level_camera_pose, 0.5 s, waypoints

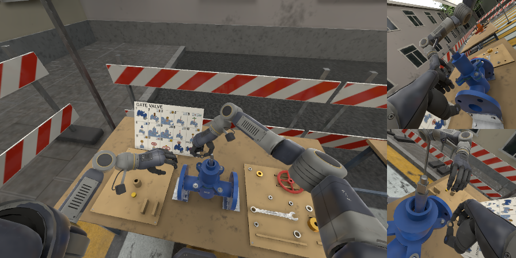R 37 555 383, 1 98 -19, -100 0 -6, 6, tips 18 31 106, 18 60 108, 7 44 67, -10 42 59, -21 40 54. L -101 547 318, 43 89 15, -84 46 -30, 40, tips 15 -19 124, 21 -74 125, 4 -74 125, -12 -75 122, -28 -77 109. Base. Camera 1490, 0 70 71, 100 0 0
R509639346501598481400500494006t500500500i500500500m500500500r500500500l500500500 L475637329543589515416546470040t500500500i500500500m500500500r500500500l500500500 B500500500

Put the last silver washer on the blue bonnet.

R506645342502598481401500486004t499501499i500497498m500500499r499501499 L475637329543589516416546469039t500500499
